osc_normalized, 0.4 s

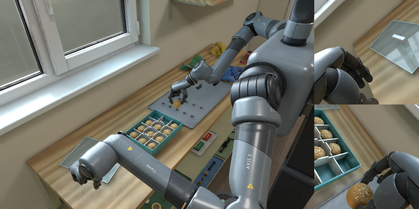R 494 -68 111, 4 1 -100, 89 45 4, 21, tips 16 20 123, 26 71 125, 6 45 64, -14 42 57. L 399 539 168, 0 0 -100, -100 0 0, 29, tips 17 -24 123, 26 -70 125, 6 -70 124, -13 -40 67. Base. Camera -57 740 801, 52 -62 -59, -77 -64 -1

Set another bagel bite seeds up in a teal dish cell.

[0.038, 0.453, -0.064, 0.001, -0.004, 0.087, 0.87, 0.008, 0.004, 0.004, 0.000, 0.000, 0.000, 0.000, 0.000, 0.000, 0.000, 0.000, 0.000, 0.000, 0.000, 0.000, 0.000, 0.000, 0.000, 0.39, 0.000, 0.000, 0.000, 0.000, 0.000, 0.000, 0.000, 0.000, 0.000, 0.000, 0.000, 0.000, 0.000, 0.000, 0.000]
